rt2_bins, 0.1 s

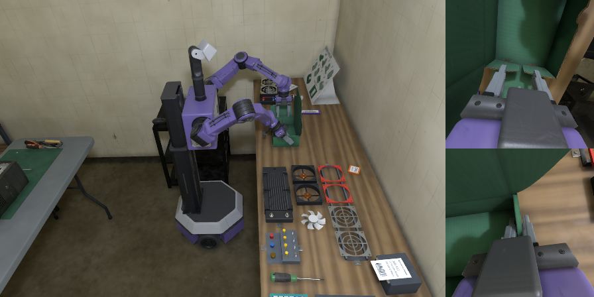R 553 -86 841, 65 -6 -76, 0 -100 8, 15. L 534 144 880, 0 -18 -98, -100 1 -1, 56. Base. Camera 301 -1548 1964, -8 78 -62, 100 4 -8

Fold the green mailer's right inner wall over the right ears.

0 128 129 126 134 129 128 229 128 128 128 128 128 128 102 128 128 128
